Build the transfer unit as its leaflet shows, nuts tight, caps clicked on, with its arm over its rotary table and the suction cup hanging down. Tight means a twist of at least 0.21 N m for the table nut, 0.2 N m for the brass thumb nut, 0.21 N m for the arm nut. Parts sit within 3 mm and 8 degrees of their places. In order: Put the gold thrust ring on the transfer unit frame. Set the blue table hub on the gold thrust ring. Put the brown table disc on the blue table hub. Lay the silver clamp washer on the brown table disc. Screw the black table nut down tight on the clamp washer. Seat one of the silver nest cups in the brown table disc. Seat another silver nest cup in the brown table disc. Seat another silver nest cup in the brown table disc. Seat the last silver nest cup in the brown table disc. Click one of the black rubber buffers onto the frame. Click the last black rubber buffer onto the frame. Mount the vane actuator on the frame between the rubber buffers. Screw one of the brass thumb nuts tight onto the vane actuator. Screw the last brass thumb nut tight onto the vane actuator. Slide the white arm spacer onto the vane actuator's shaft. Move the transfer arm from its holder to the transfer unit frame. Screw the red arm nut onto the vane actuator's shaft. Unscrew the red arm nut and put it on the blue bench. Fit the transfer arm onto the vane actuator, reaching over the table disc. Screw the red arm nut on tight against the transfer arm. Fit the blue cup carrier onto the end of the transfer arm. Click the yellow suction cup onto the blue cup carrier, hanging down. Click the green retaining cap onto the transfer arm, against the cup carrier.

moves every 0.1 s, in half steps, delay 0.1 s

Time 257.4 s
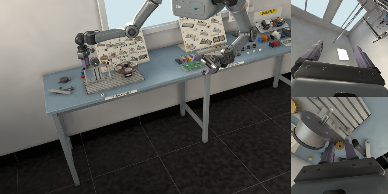C533 R371723712500600500493500400033e460664725 L557664572434472430558540429094e650671680

R500500500500394500500
R500500500500394500500
R498500501499394498500
R497498499497394499500
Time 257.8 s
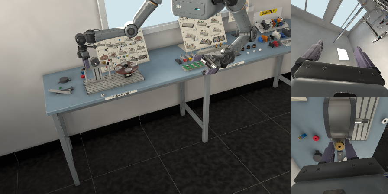C533 R371723712500600500568500427033e458662728 L557664572434472430558540429094e650671680

R499498498498394501500
R502500499500394500500
R503502501500394500500
R498500501498392501500
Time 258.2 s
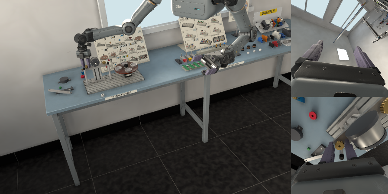C533 R371723712500600500600500499033e454658731 L557664572434472430558540429094e650671680

R498498501498394501500
R500498500500394500500
R500500500500394500500
R500500500499394498500
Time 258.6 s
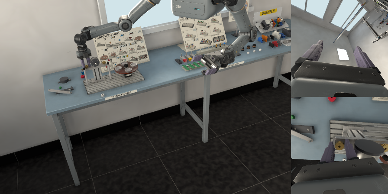C533 R371723712500600500569500573033e448651735 L557664572434472430558540429094e650671680

R500500500499394498500
R500500500500394500500
R500500500498392501500
R501500502498392501500
